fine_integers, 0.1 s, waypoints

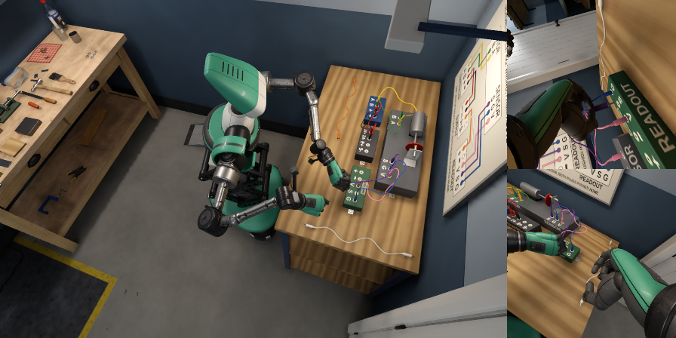R 419 -392 231, 0 35 -94, 100 -8 -3, 9, tips 18 30 107, 18 64 108, 6 44 74, -10 40 66, -22 39 60. L 583 -244 113, 89 -10 -45, 12 99 1, 0, tips 16 -36 106, 19 -52 108, 7 -45 63, -10 -43 56, -22 -42 51. Base. Camera 367 -881 1347, -16 48 -86, 99 12 -11
41880,-39158,23065,-21110,-19303,-3511,924,1751,2970,10656,1762,6392,10761,643,4395,7371,-1008,4044,6615,-2165,3921,5977,58306,-24448,11253,1287,20295,-616,0,1642,-3596,10612,1901,-5194,10820,671,-4469,6283,-975,-4266,5560,-2198,-4203,5081,0,0,0

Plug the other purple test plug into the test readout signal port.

41828,-39187,23011,-21082,-19346,-3443,936,1739,2910,10625,1727,6381,10747,641,4401,7388,-1011,3990,6585,-2141,3922,5991,61083,-25566,11110,1331,19655,-733,110,1761,-4139,10371,2007,-4686,10472,669,-4421,6340,-1070,-4233,5569,-2143,-4132,5073,-25,-25,-4
